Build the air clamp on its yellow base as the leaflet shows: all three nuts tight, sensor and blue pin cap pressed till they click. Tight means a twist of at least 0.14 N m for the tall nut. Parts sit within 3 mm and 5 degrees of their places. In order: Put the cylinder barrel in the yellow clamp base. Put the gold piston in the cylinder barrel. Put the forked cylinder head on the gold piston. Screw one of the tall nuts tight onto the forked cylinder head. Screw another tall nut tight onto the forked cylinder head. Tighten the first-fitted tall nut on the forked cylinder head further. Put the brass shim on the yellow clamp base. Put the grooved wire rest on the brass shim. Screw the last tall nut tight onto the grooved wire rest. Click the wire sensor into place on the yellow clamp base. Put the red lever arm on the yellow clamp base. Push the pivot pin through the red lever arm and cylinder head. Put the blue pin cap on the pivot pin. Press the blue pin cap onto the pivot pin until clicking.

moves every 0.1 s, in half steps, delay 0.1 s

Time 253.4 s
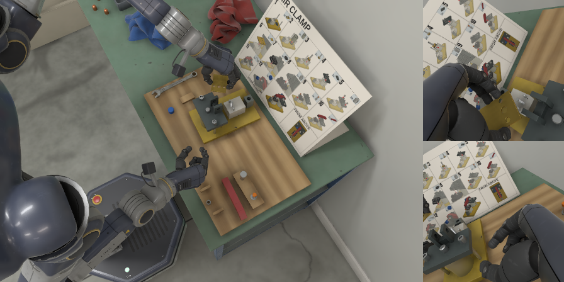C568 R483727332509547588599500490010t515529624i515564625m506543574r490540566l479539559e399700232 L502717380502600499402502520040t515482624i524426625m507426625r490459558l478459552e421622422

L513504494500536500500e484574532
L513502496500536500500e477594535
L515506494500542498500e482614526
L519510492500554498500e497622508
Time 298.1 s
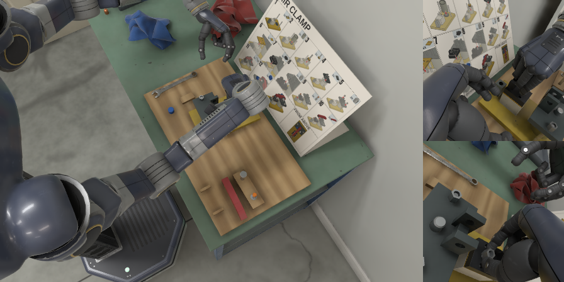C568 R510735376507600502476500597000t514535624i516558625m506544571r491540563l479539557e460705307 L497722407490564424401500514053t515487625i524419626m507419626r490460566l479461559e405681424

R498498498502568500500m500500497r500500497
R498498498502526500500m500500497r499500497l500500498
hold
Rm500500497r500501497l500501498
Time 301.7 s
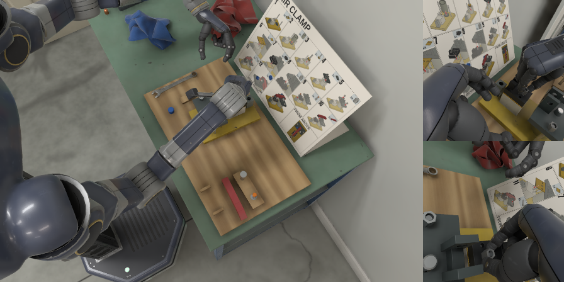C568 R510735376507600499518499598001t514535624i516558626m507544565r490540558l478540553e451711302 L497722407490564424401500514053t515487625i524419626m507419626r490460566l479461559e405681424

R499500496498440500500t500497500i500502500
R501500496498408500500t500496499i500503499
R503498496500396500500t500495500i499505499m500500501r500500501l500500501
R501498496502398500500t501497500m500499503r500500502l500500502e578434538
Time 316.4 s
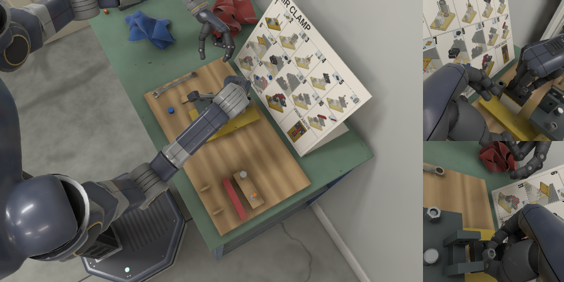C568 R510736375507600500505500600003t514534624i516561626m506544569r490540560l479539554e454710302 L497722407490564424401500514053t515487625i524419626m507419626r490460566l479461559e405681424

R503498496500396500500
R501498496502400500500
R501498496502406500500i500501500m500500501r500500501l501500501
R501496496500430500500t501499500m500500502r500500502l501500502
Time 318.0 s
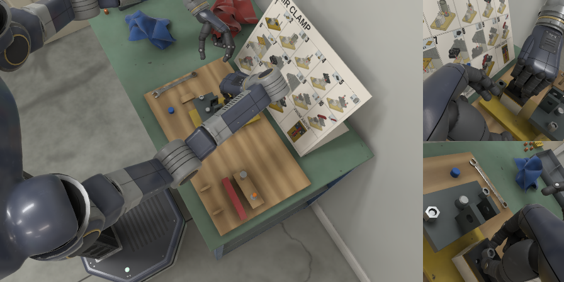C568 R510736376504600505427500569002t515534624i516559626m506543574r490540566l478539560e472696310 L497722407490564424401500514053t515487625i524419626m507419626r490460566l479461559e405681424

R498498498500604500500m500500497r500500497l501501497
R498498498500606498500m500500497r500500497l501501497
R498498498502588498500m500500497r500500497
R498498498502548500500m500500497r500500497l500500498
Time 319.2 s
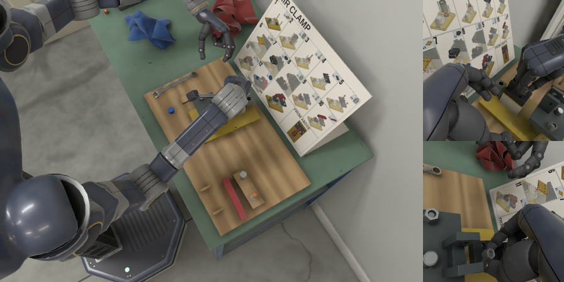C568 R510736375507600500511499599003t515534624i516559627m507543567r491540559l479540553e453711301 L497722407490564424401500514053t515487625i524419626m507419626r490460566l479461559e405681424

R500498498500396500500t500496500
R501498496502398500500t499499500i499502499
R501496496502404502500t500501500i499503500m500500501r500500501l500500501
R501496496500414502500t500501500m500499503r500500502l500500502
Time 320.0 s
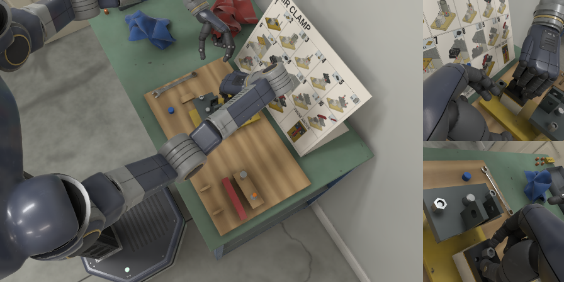C568 R511736375503600506413500550008t515531624i515564625m507543571r491540562l479540556e477689312 L497722407490564424401500514053t515487625i524419626m507419626r490460566l479461559e405681424

Rt500503501i500496500m499501503r499500504l500499504
R498500498i500495500
R498500498500502500500t500504500
Rt500505500i500499500
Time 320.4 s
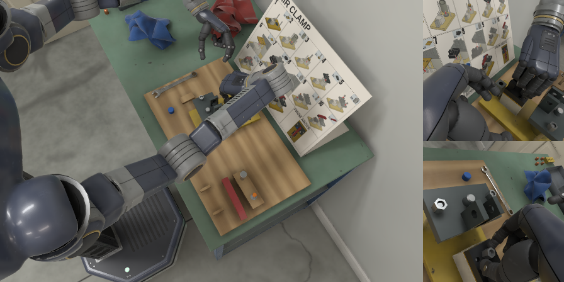C568 R511736375503600506414500550006t515532625i515562626m506543574r490540565l478539559e477689312 L497722407490564424401500514053t515487625i524419626m507419626r490460566l479461559e405681424

R498498498502508500500t500505500l501500500
R498498498500540500500t500504500
R496500497500572500500t500503499i501494499
R496500497500590500500t501508497i502488497m500500498r500501498l500500498
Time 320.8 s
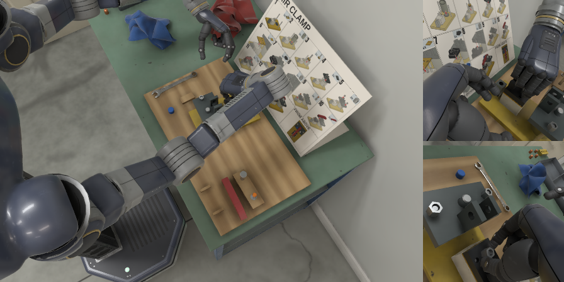C568 R511736375504600505422500562002t515535625i515561626m506544574r490540566l479539560e474693311 L497722407490564424401500514053t515487625i524419626m507419626r490460566l479461559e405681424

R496500497500600500500t502514494i503483494m500500497r500500497l501500497e421562470
R496500497500604498500t503515494
R498500498500604498500t503517494i503483494m500500497r500500497l501501497
R498498498502574500500i502484494m500500497r500500497
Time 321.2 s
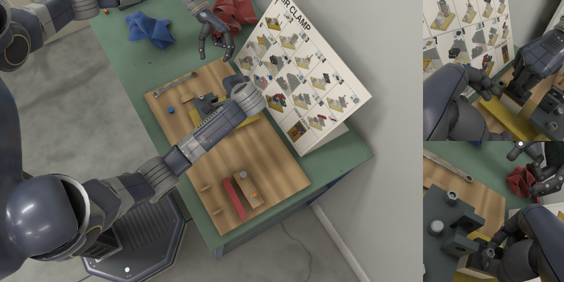C568 R510736375507600501484500599000t514536624i516558626m506544572r490540564l479539557e458708304 L497722407490564424401500514053t515487625i524419626m507419626r490460566l479461559e405681424

R498498498502530500500m500500497l500500498
Rt504516495m500500497r500500497l500500498
R498498498
Rt503515495i503485495m500500498l500500498
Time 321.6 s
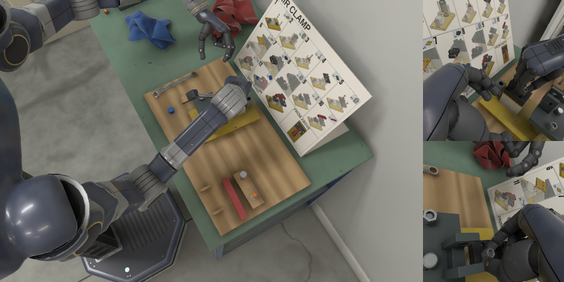C568 R510736375507600500518499598000t515536624i516559626m506544569r490540561l479539555e452711301 L497722407490564424401500514053t515487625i524419626m507419626r490460566l479461559e405681424

Rt501507498i501493498m500500499l501500500
R498498498498496500500t499500500i500501500m500500501r500500501l500500501
R496498497498466500500t499498500i499502500
R498500498500424500500t500497500i500503500
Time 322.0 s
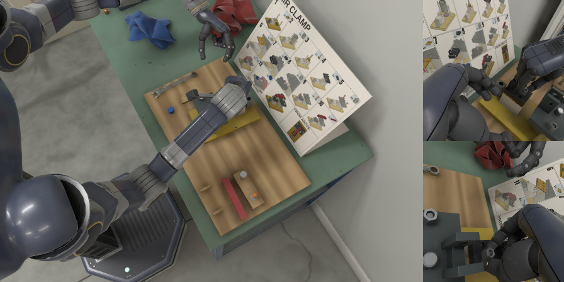C568 R510736375507600499516500599002t515535624i516560626m506544567r490540559l479540554e452711301 L497722407490564424401500514053t515487625i524419626m507419626r490460566l479461559e405681424

R501500496502402500500t500496500i499503500
R503498496502396500500
R503496496500398500500
R501496496500406500500t500499500m500500502r500500502l500500502
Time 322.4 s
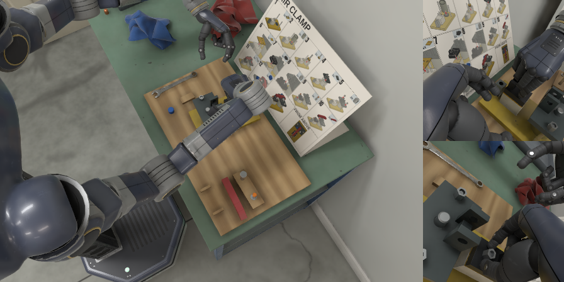C568 R510736375506600504451500587007t514531625i515563626m506544568r490540560l478540555e466703306 L497722407490564424401500514053t515487625i524419626m507419626r490460566l479461559e405681424

R499496496500428502500r500501503l501499503
R499496494500464502500m500500502r500501503
R499498494502490500500m500500502r500501503l501499502
Rm500500502r500500502l500500502
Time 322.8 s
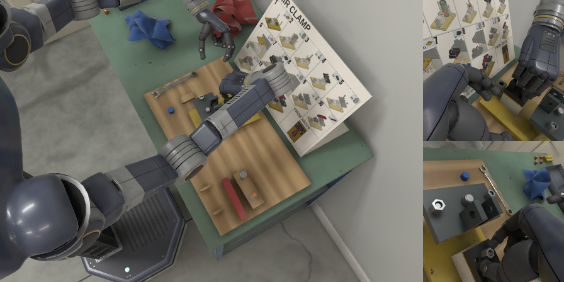C568 R510736375503600506414500550008t514530624i515563626m506544570r490540563l479539557e477689312 L497722407490564424401500514053t515487625i524419626m507419626r490460566l479461559e405681424

Rt501500500i500500499m500500502r500500502
R498500498500502500500t501506500i501493500m500500503
R498500500500504500500
Ri501494500
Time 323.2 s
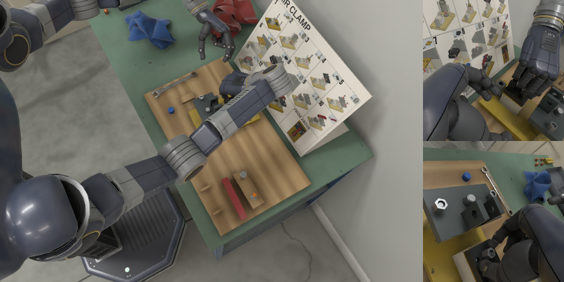C568 R510736375503600506414499550007t515531625i515562626m506544573r490541565l478539559e477689312 L497722407490564424401500514053t515487625i524419626m507419626r490460566l479461559e405681424

Rt500503500i500499499
R499498496500518500500t500506498i501491497m500500499
R499500496500552500500t501512496i502486495m500500497r500500497l501501498e460550485
R498500498500580500500t501516494i503481493
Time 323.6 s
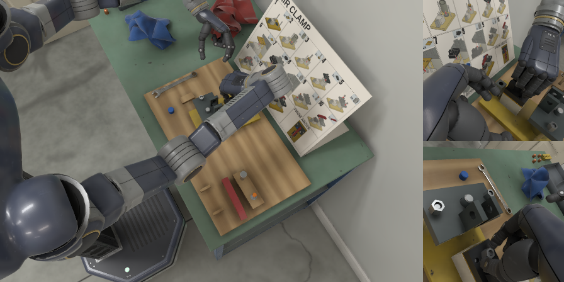C568 R510736375503600506417499556002t515535625i516560626m506544574r490541566l478539559e476691311 L497722407490564424401500514053t515487625i524419626m507419626r490460566l479461559e405681424

R498498498500596500500t502516494m500500497r500500497l501501497
R496498497500604500500m500500497r500500497l501500498
R498498498500606500500i503483494m500500497l500500498
R498498498500596500500m500500497r500500497l500500498
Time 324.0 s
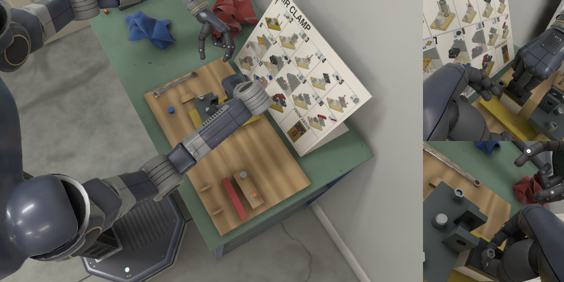C568 R510736375506600502473500596001t514535624i516558626m506544571r490541562l479540556e460706304 L497722407490564424401500514053t515487625i524419626m507419626r490460566l479461559e405681424

R498498498500556498500
Rm500500497r500501497l500501498
R498498498500502500500
hold
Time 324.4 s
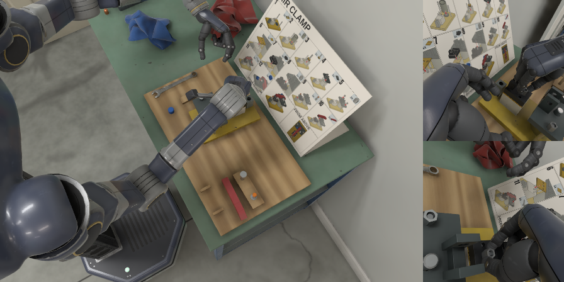C568 R510736375507600499518499598001t514536624i516558626m506544568r490541559l479540554e452711300 L497722407490564424401500514053t515487625i524419626m507419626r490460566l479461559e405681424

Rt503516495m500500497r500501498l500501498
Rt502511497i502488496m500500498
R498498498500498500500t501503499i501496499m500500501r499500500l500499500
R499498496500486500500t500499500i500501500m500500502r500499501l500499501
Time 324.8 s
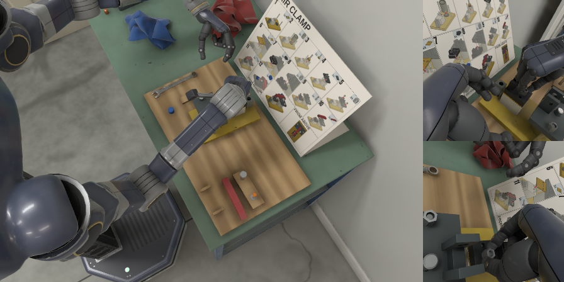C568 R510736375507600499518499598001t514535624i516558626m506544564r490542557l478542552e452711300 L497722407490564424401500514053t515487625i524419626m507419626r490460566l479461559e405681424

R499498496498448500500t500498500i500502500
R499500496498412500500t500497500i499503500
R501498496500398500500t500496500i499504500r500500501l501500501
R503498496502396502500t500496500i499504499m500499503r500499503l500500503e577434540
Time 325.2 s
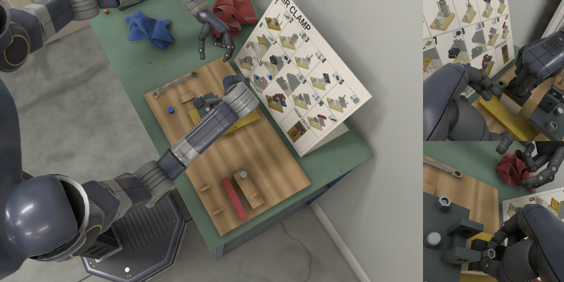C568 R510736375507600501481501598005t515533625i516561626m506544566r490541558l478541553e459708303 L497722407490564424401500514053t515487625i524419626m507419626r490460566l479461559e405681424

R501498496502402502500t500498500m500499505r500499506
R499496496502410500500i500501499l500500503
R501496496500440500500m500500505r500500504
R499496496500478500500i500499500m500500502l500500502
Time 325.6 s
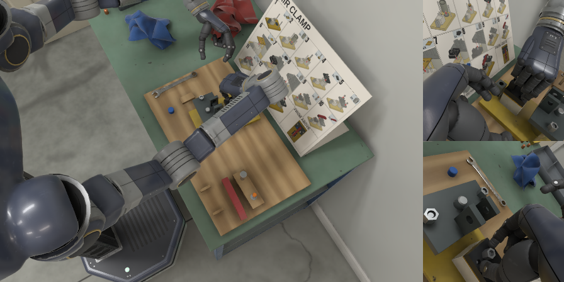C568 R510736375504600506419500558009t514530624i515564625m507543571r490540563l478540556e475693311 L497722407490564424401500514053t515487625i524419626m507419626r490460566l479461559e405681424

Rm500500502r500500502
Rm500500501l500500502
Rt501503500i500498500l501499502
R500500498t500506500i500495500
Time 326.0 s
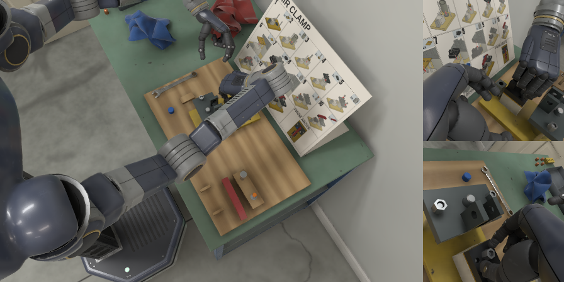C568 R510736375503600506413500550009t514530624i515564625m507543573r490540565l478540558e477690312 L497722407490564424401500514053t515487625i524419626m507419626r490460566l479461559e405681424

R500500498500504500500l501499501
Rt500505500i500495500
R498498498500504500500t500505500i500500499
R496500497500530500500t501503499i501496499
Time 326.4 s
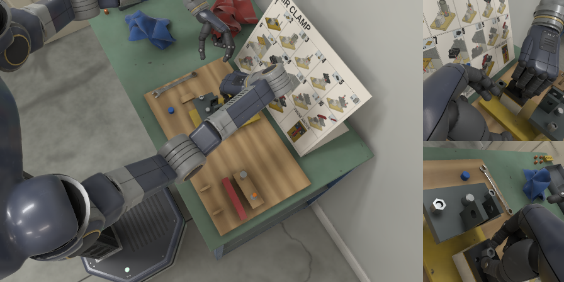C568 R510736375503600506414500552002t515535625i515560626m507543574r490540566l479539559e477690312 L497722407490564424401500514053t515487625i524419626m507419626r490460566l479461559e405681424

R496500497500566500500t501509497i501491497m500500498r500501498l500500499
R496500497500588500500t502514494i503485495m500500497r500500497l500500497
R496500497500600498500t502516494i502484494m500500497
R496498497500604498500m500500497r500500497
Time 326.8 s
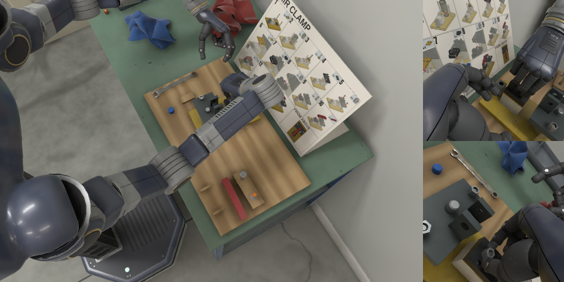C568 R510736375505600504444500583001t514536624i516559625m507543572r490540564l479539558e468701307 L497722407489564424401500514053t515487625i524419626m507419626r490460566l479461559e405681424

R496498497502606500500i502485495m500500497r500500497l501501498e425544474
R498498498502582500500t504515495m500500497l501501498
R498498498500538498500m500500497r500500497l501501498
Rm500500497l500500498
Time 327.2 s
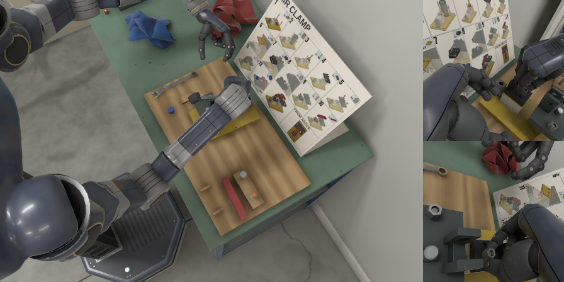C568 R510736375506600500514499599000t513536624i516559625m507544569r491540561l479540555e452711301 L497722407490564424401500514053t515487625i524419626m507419626r490460566l479461559e405681424

R498498498m500500497r499500497l500500498
hold
R498498498500498500500t501508498i501492498m500500499r500500499
R498498498500496500500t499500500i500499500m500500502r501500501l500500501
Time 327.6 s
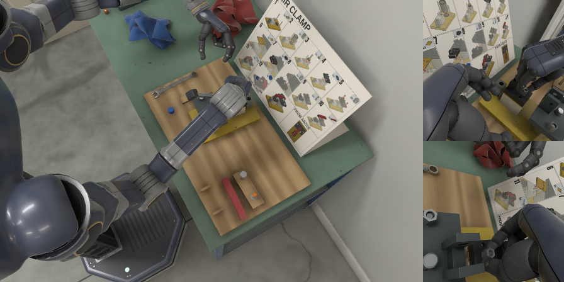C568 R510736375507600499518500598000t514536624i516558625m507544565r490540558l479540553e452711301 L497722407489564424401500514053t515487625i524419626m507419626r490460566l479461559e405681424

R498498498500472500500t500499500i500502500m500500502
R499500496500432500500t500498500i500503500
R501500496500406500500t501497500i500504500
R501498496500396500500
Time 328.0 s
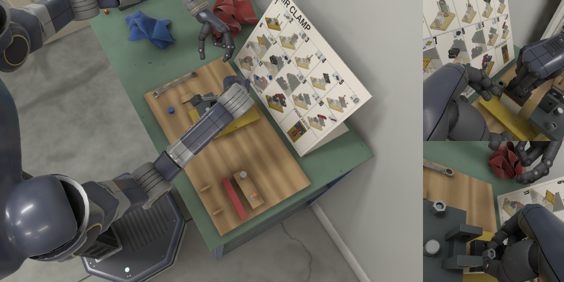C568 R510736375507600500492500600004t514534625i516561626m507544567r491540559l479540554e456709302 L497722407490564424401500514053t515487625i524419626m507419626r490460566l479461559e405681424

R501496496500398502500t500498499
R501496496500404502500r500500501
R501496496502420500500t500499500m500500502r499500503l500500502
R499496496502456500500r499500503l500500503
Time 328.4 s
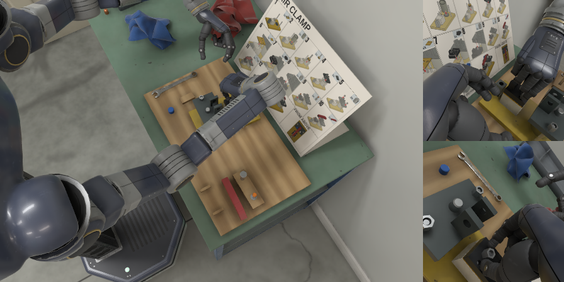C568 R510736375504600505425500566008t514531624i516563626m507544567r491540559l479540554e473695310 L497722407490564424401500514053t515487625i524419626m507419626r490460566l479461559e405681424

Rr499500504l500500503
Rm499500502r500501503
Rm499500502r500501503l500500502
R501500496t500505500i500493500m499500505r500500503l501499503
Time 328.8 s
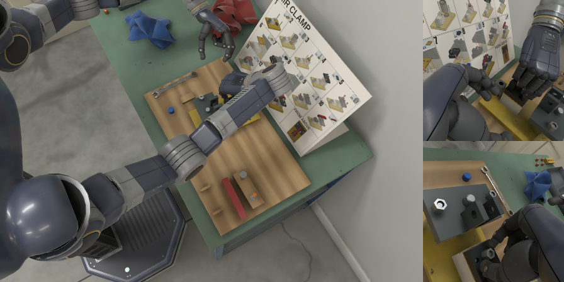C568 R510736375503600506413500550009t514530624i516564626m507544569r490540563l478540557e477690312 L497722407490564424401500514053t515487625i524419626m507419626r490460566l479461559e405681424

R500500498500502500500
R498498498500504500500t501505500i501493500m500500503
Rt500505500i500498499
R499500496500512500500t501504499i501493498
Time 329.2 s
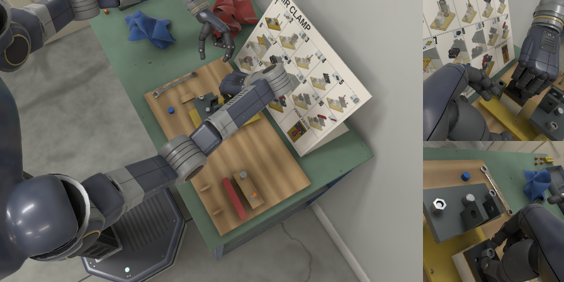C568 R510736375503600506414500551003t514534625i516560627m506544574r490540566l479539560e477690312 L497722407490564424401500514053t515487625i524419626m507419626r490460566l479461559e405681424

R498500498500544500500t501509497i502487496m500500498r500500498l500500498
R496498497500576500500t502514494i503481493m500500497r500500497
R499500496500594500500t502516494m500500497l500500497e427570468
R498500498500602500500t503517494i503482493m500500497r500500497l501500497
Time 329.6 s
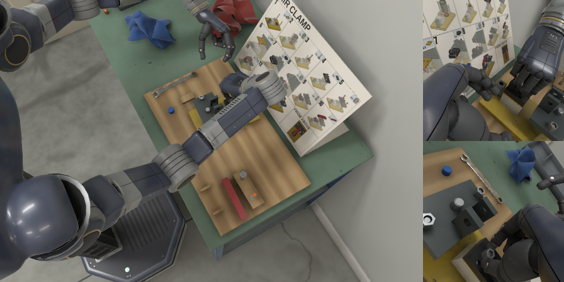C568 R510736376505600504435500576001t514535624i516558626m506544572r490540565l479539558e470699308 L497722407490564424401500514053t515487625i524419626m507419626r490460566l479461559e405681424

R498498498500606498500m500500497r500500497
R498498498500600498500t503516495m500500497r500500497l501501498
R499498496502564500500m500500497r500500497l500500498
R499498496500524500500
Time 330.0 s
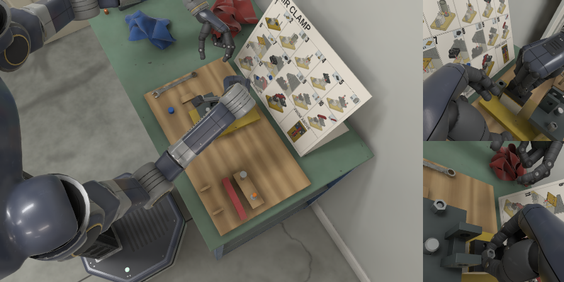C568 R510736376507600500507500600001t514535624i516557626m506544569r490540561l479540555e454710301 L497722407490564424401500514053t515487625i524419626m507419626r490460566l479461559e405681424

Rt504516495m500500497r500500497l500500498
hold
Rt503513496i503486495
R499498496500496500500t501505499i501494499m500500501r500500501
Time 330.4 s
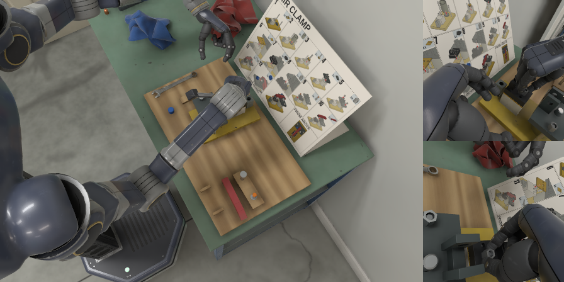C568 R510736375507600499518499598001t514535624i516558626m506544566r490540558l479540553e452711300 L497722407490564424401500514053t515487625i524419626m507419626r490460566l479461559e405681424

R498498498500490500500t500499500i500501500l500500501
R498500498498456500500t499498500i499501500
R499500496498418500500t499497499i499503499
R501500496500400500500t499496499i499503499
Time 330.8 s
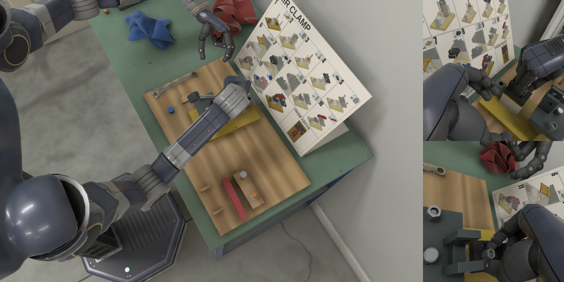C568 R510736375507600500503500600003t514534625i516560627m506544567r491540559l479540554e455710301 L497722407490564424401500514053t515487625i524419626m507419626r490460566l479461559e405681424

R501498496502396500500t500495500i499504499m500500502r500500502l500500502e577438540
R501496496502400502500t501498500r500501504l500500503
R498496498500406502500i500502500m500500502r500500504l500500503
R501496496500432500500t501501500m500500502r499501503l500500503
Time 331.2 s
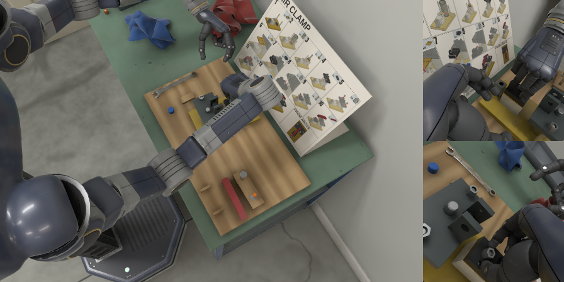C568 R510736375505600505433500574010t514529624i515564626m506544568r491540561l479540555e471698308 L497722407490564424401500514053t515487625i524419626m507419626r490460566l479461559e405681424

R499496494i500499500m500500502r500500502
R499498494500494500500m500500502r500500502l500500502
Rm500500502r500500502
Rm500500502
